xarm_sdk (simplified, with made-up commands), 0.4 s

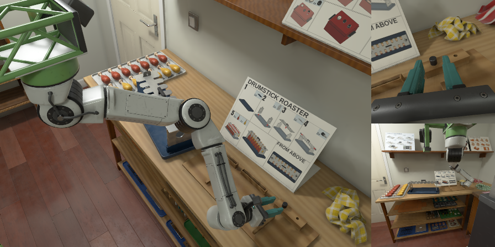R 794 -458 976, 92 -30 -26, -31 -95 0, 36. Base. Camera 191 -699 1905, 46 56 -68, 77 -63 0
arm.set_servo_cartesian([793.7, -457.8, 975.6, -179.0, -74.9, -19.0])
arm.set_gripper_position(327)
base.move(0.0, 0.0, 0.0)

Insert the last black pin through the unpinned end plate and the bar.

arm.set_servo_cartesian([805.5, -459.2, 969.9, -179.5, -74.8, -18.5])
